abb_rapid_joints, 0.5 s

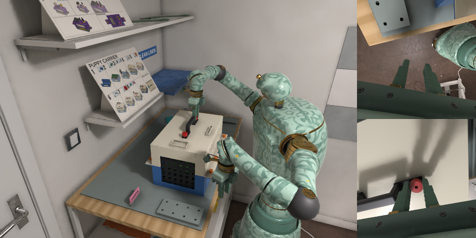R joints 137 29 -102 93 -97 116 -131, 474 -125 1153, 1 0 -100, -43 -90 -1, 25. L joints 107 69 -83 126 143 -125 52, 397 302 1019, 0 2 -100, -76 -65 -1, 30. Torso joints 276. Base. Camera 597 1039 1728, -2 -89 -45, -100 3 -1
T_ROB_R: MoveAbsJ [137.0,28.7,-102.3,92.9,-96.7,115.9,-131.1], vmax, fine, tool0;
T_ROB_R: g_MoveTo 24.9;
T_ROB_L: MoveAbsJ [107.4,69.0,-83.4,125.6,142.9,-124.5,51.9], vmax, fine, tool0;
T_ROB_L: g_MoveTo 30.5;
Set_torso [275.6];
Set_base [0.0,0.0,0.0];

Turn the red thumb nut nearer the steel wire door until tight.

T_ROB_R: MoveAbsJ [135.3,29.0,-100.0,92.8,-99.1,118.1,-65.8], vmax, fine, tool0;
T_ROB_R: g_MoveTo 19.6;
T_ROB_L: MoveAbsJ [107.5,69.0,-83.4,125.6,142.9,-124.5,52.0], vmax, fine, tool0;
Set_base [-0.1,0.1,0.0];
